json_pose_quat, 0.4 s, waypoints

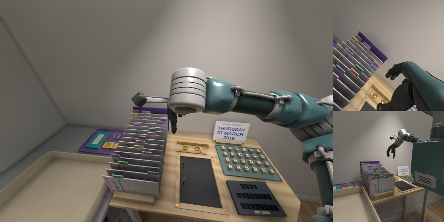R 475 -26 314, 14 -1 -99, 99 4 14, 64, tips 15 6 124, 24 84 126, 6 87 125, -10 40 66, -21 39 60. Base. Camera 142 -3 581, 84 0 -55, 0 -100 0
{"arm": {"position": [0.475, -0.026, 0.314], "rotation": [0.055, 0.691, 0.720, 0.044], "gripper": 0.064, "thumb": [0.015, 0.006, 0.124], "index": [0.024, 0.084, 0.126], "middle": [0.006, 0.087, 0.125], "ring": [-0.010, 0.040, 0.066], "little": [-0.021, 0.039, 0.060]}, "base": [0.000, 0.000, 0.000]}

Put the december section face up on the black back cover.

{"arm": {"position": [0.569, -0.015, 0.264], "rotation": [0.113, 0.728, 0.669, 0.098], "gripper": 0.030, "thumb": [0.015, 0.024, 0.124], "index": [0.024, 0.064, 0.126], "middle": [0.006, 0.068, 0.125], "ring": [-0.010, 0.041, 0.066]}}
